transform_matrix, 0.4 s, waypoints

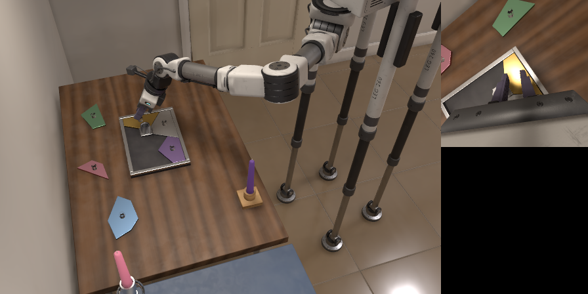R 801 -234 56, 38 -31 -87, -64 -76 0, 24. Base. Camera 1179 808 1030, -38 -57 -73, -83 56 0
matrix: 0.665 -0.644 0.377 0.801 -0.562 -0.765 -0.314 -0.234 0.491 -0.003 -0.871 0.056; gripper: 0.024
base: 0.000 0.000 0.000

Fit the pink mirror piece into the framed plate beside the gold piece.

matrix: 0.818 -0.323 0.475 0.880 -0.280 -0.946 -0.161 -0.196 0.502 -0.002 -0.865 0.081; gripper: 0.036
